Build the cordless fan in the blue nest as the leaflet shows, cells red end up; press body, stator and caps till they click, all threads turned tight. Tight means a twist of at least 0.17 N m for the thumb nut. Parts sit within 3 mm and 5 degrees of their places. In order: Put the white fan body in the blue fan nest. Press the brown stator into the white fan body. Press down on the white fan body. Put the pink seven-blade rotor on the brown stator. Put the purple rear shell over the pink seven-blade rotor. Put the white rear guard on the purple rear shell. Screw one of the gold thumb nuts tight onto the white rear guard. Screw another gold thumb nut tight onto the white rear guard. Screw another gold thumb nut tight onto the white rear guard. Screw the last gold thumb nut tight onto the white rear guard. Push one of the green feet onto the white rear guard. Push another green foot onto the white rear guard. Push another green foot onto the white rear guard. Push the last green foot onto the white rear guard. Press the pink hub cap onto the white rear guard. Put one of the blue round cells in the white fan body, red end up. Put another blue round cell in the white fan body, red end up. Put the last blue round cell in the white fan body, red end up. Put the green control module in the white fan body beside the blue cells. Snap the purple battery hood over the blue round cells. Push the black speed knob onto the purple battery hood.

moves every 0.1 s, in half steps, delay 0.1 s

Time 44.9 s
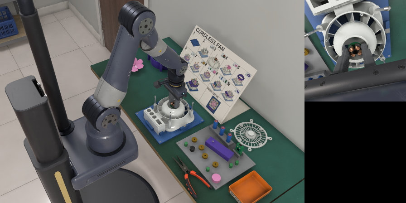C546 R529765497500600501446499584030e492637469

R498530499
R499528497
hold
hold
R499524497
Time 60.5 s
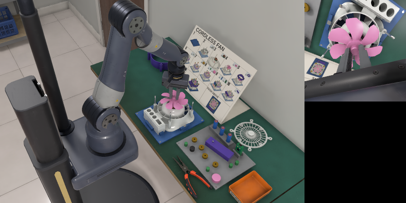C546 R529755497500600500402500522018e485633464

R499522497
R500520500
R500512500
hold
R499500497
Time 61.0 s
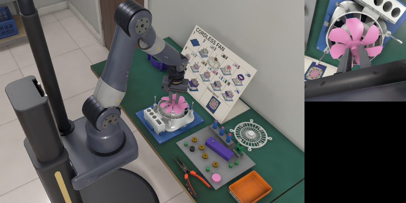C546 R529759497501600500402501522018e487634466

hold
R498500499500500500510
R500500500500500500508
hold
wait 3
R500486500
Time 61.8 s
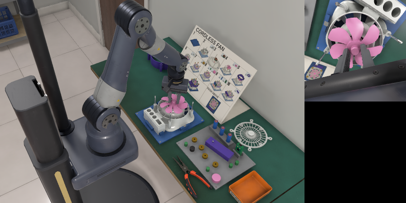C546 R529760497501600500402501522026e487634466

R499474502500500500488
R495464516500498500500
R490462534500494500500
R483468563500484500500
R479480587500474500500
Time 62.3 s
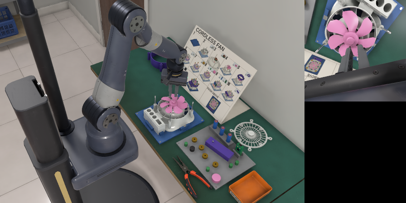C546 R527751505501600500401501516014e482632465

R476492599500476500500
R475502601502480501500
R473508600502478501500
R475512598502472501500
R476516599502470501500
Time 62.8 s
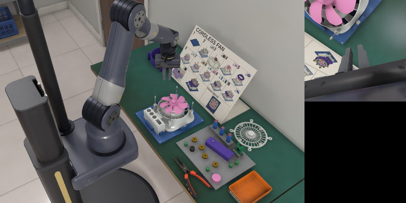C546 R520752533501600500400501493014e483638480

R476516599502474501500
R475516598500476500500
R476516596501476498500
R476516596503476499500
R475516598502476501500
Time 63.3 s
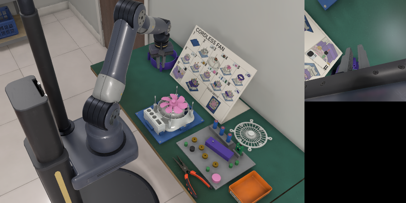C546 R514756560501600500405501469014e483649498

R475516598502476501500
R475516598502474501500
R477514595503472499500
R479516587501472498500
R484518566500482500500
